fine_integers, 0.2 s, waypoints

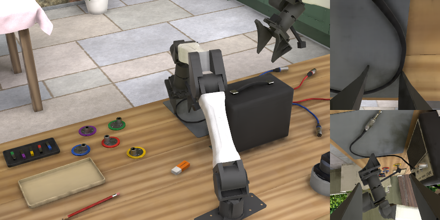R 458 -156 187, 5 75 -66, -100 3 -4, 75. L 549 137 16, 31 -8 -95, 33 94 3, 48. Camera -696 940 924, 73 -43 -52, -52 -85 -2
45834,-15621,18721,-16940,17143,7229,7480,54885,13664,1627,4782,27766,-322,4800

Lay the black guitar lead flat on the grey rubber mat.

45831,-15534,18758,-16930,17202,7294,7480,54198,13497,2127,4792,27754,-402,7468
